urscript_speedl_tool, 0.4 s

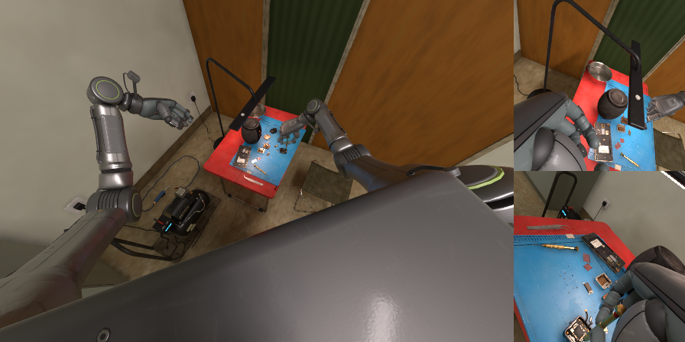R 166 743 633, -1 100 0, -100 -1 -7, 0, tips 23 43 127, 23 65 129, 8 54 74, -12 51 67, -26 50 60. L -252 464 486, 74 59 -31, -7 -38 -92, 10, tips 21 -36 128, 21 -76 130, 7 -52 88, -12 -48 79, -25 -47 71. Camera 804, 0 85 52, 100 0 0

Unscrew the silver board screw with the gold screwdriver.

speedl(in_tool([0.002, 0.002, 0.000, 0.00, 0.00, -0.54]), a=5) # right
rq_move(255) # right
set_thumb([0.000, 0.000, 0.000]) # right
set_index([0.000, 0.000, 0.000]) # right
set_middle([0.000, 0.000, 0.000]) # right
set_ring([0.000, 0.000, 0.000]) # right
set_little([0.000, 0.000, 0.000]) # right
speedl(in_tool([0.000, 0.000, 0.000, 0.00, 0.00, 0.00]), a=5) # left
rq_move(232) # left
set_thumb([0.000, 0.000, 0.000]) # left
set_index([0.000, 0.000, 0.000]) # left
set_middle([0.000, 0.000, 0.000]) # left
set_ring([0.000, 0.000, 0.000]) # left
set_little([0.000, 0.000, 0.000]) # left
